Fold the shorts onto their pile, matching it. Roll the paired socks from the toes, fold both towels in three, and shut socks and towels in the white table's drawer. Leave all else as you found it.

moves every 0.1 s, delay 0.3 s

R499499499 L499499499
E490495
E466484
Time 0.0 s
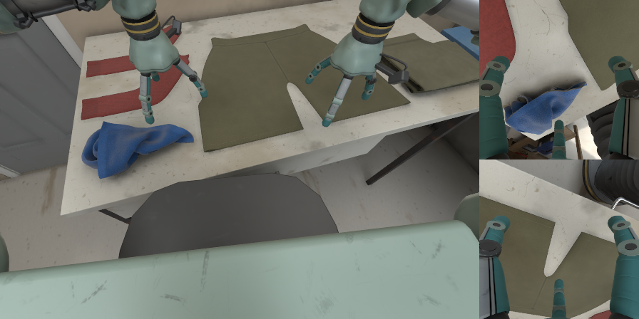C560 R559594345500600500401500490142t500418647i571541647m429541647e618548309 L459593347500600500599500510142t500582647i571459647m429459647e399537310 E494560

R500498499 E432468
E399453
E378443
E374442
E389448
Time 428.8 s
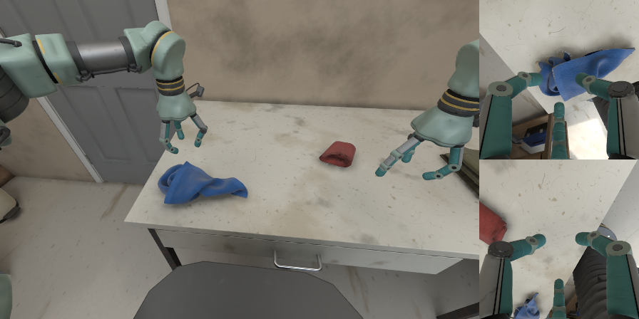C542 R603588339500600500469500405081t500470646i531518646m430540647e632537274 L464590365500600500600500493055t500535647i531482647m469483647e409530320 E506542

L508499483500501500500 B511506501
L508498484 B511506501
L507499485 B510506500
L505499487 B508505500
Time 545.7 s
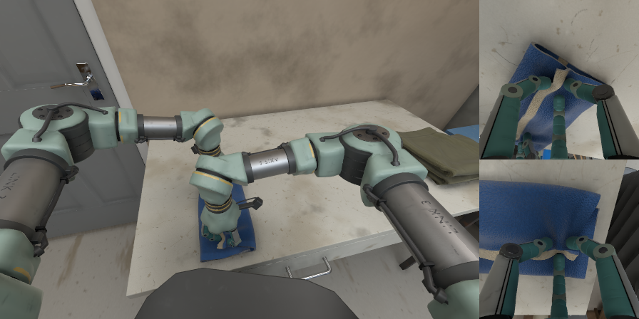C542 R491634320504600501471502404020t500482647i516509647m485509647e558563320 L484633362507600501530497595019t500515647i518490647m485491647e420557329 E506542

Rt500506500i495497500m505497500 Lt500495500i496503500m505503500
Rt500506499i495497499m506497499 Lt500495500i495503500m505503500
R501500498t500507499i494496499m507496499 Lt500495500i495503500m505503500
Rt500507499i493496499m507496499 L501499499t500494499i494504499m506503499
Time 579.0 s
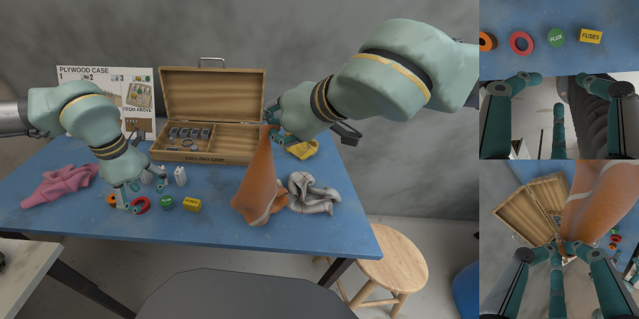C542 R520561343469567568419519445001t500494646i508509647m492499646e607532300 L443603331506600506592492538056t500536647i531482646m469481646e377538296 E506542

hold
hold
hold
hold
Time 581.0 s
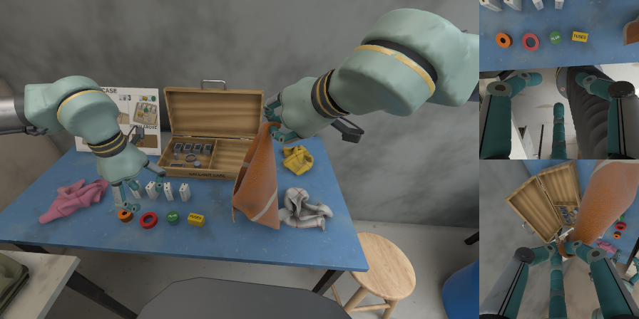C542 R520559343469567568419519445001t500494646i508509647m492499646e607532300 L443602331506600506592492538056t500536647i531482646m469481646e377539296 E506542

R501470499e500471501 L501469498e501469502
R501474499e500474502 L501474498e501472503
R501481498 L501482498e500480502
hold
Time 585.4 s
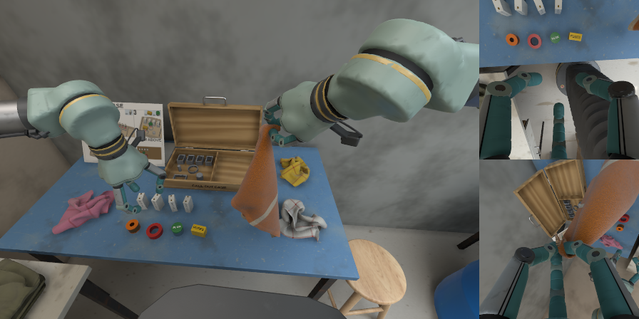C542 R520561343469567568419519445001t500494646i508509647m492499646e607531300 L442603331506600506592492538056t500536647i531482646m469481646e376538296 E506542

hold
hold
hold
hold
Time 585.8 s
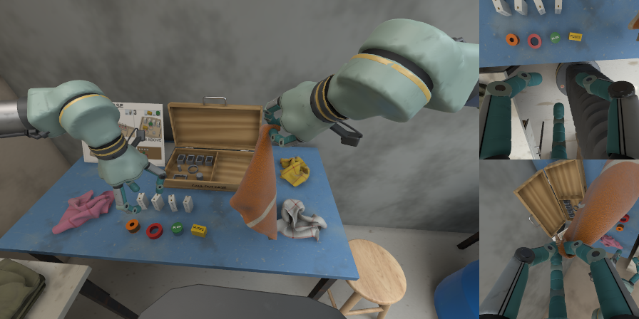C542 R520561343469567568419519445001t500494646i508509647m492499646e607531300 L442603331506600506592492538056t500536647i531482646m469481646e376538296 E506542

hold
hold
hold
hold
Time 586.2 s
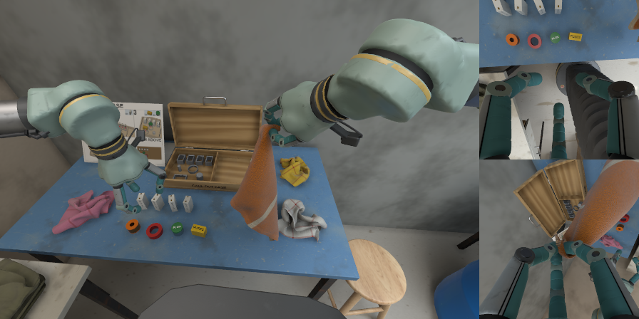C542 R520561343469567568419519445001t500494646i508509647m492499646e607531300 L442603331506600506592492538056t500536647i531482646m469481646e376538296 E506542

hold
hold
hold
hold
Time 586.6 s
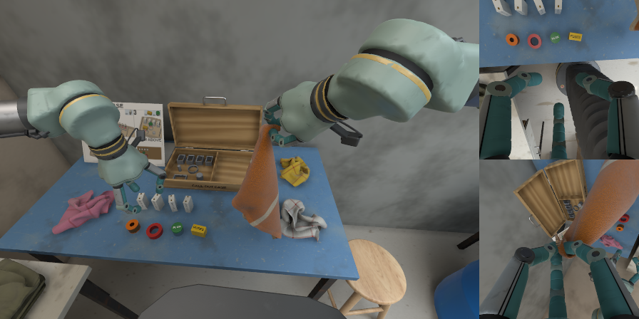C542 R520561343469567568419519445001t500494646i508509647m492499646e607531300 L442603331506600506592492538056t500536647i531482646m469481646e376538296 E506542

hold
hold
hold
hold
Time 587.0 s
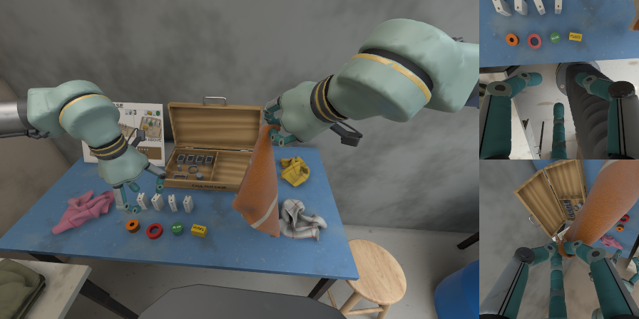C542 R520561343469567568419519445001t500494646i508509647m492499646e607531300 L442603331506600506592492538056t500536647i531482646m469481646e376538296 E506542

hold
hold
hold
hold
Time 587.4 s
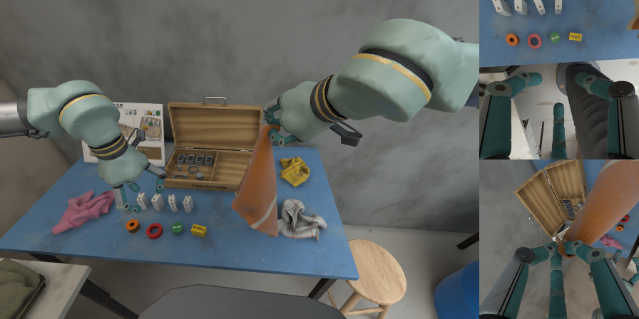C542 R520561343469567568419519445001t500494646i508509647m492499646e607531300 L442603331506600506592492538056t500536647i531482646m469481646e376538296 E506542

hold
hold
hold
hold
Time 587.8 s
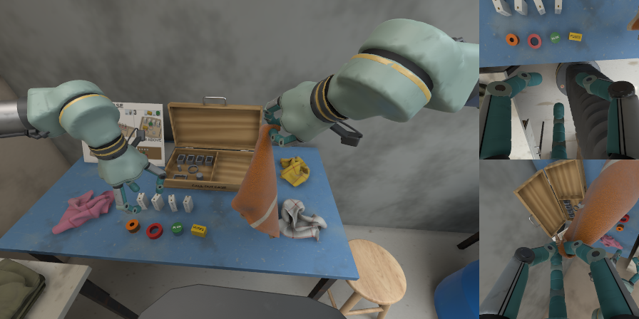C542 R520561343469567568419519445001t500494646i508509647m492499646e607531300 L442603331506600506592492538056t500536647i531482646m469481646e376538296 E506542

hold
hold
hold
B497501505
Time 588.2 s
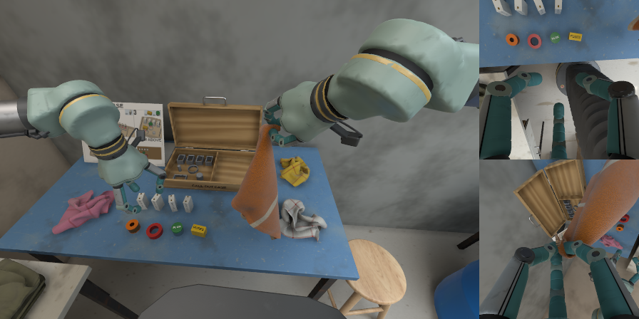C542 R520561343469567568419519445001t500494646i508509647m492499646e607531300 L442603331506600506592492538056t500536647i531482646m469481646e376538296 E506542

B491503517
B482506532
B474509546
B466511559
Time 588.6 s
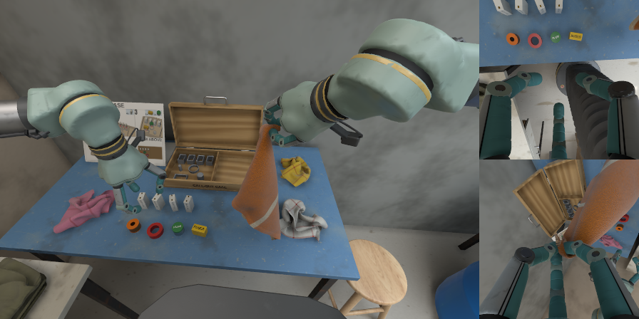C542 R520561343469567568419519445001t500494646i508509647m492499646e607531299 L442604331506600505592492538056t500536647i531482646m469482646e376538296 E506542

B461513568
B457514574
B456514576
R502500501500500500500 B457513575
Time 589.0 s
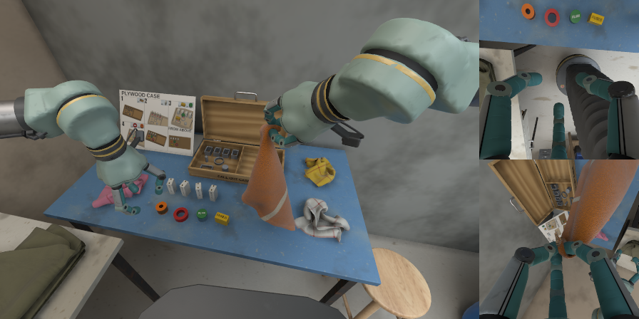C542 R520561342469567568419519445001t500494646i507509647m492499646e607531299 L442603330506600506592492538056t500536647i531482646m469482646e376538294 E506542

R504500500 B461512570
B465511562
B471509551
B479507537
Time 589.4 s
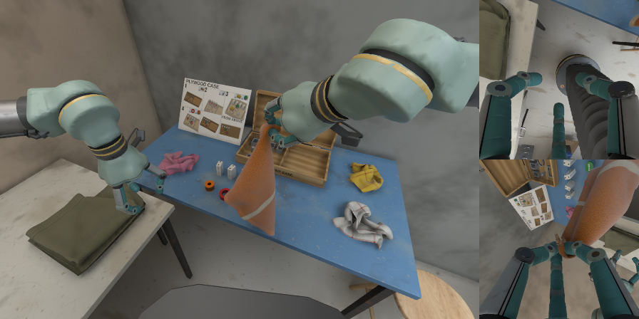C542 R520561343470567568419520445001t500494646i507510647m492499646e609532300 L443603331507600506592492538056t500536647i531482646m469482646e378538297 E506542

B489504521
B497502509
L503500502 B501502508
B503504515
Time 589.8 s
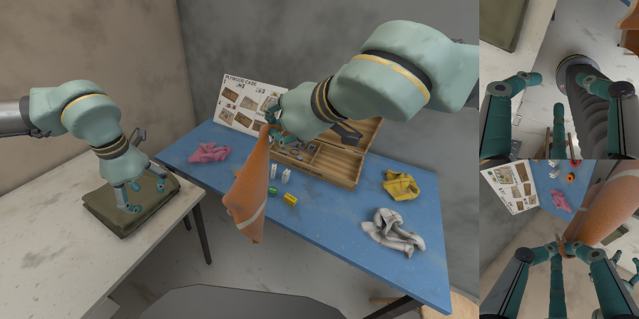C541 R521561344470567568419520445001t500495646i507510647m492499646e609532302 L443603332507600506592492538056t500536647i531482646m469481646e378538298 E506542

B505506525
B506508535
B507511544
B509513552
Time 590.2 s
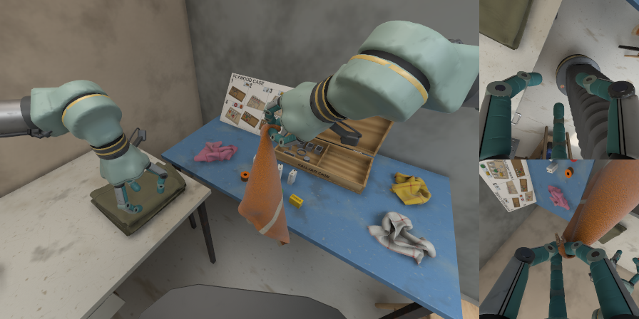C542 R520561343469567568419519445001t500495646i507510647m492499646e606532299 L442604331506600505592493538056t500536647i531482646m469482646e375538296 E506542

B510515560
B511516567
B512518572
B513519577
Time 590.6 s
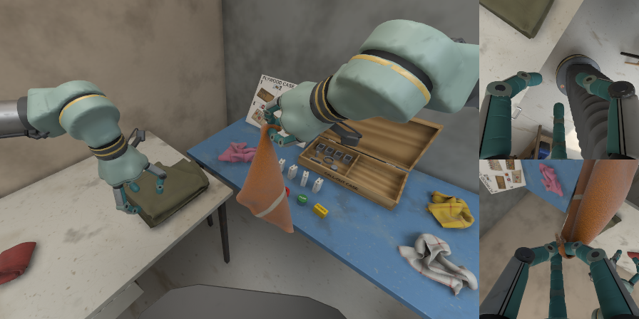C542 R520561343469567568419519445001t500495646i507510647m492499646e607531300 L442603332506600506592492538056t500536647i531482646m469482646e376538296 E506542

B513521581
B514521584
B514522586
B514522587
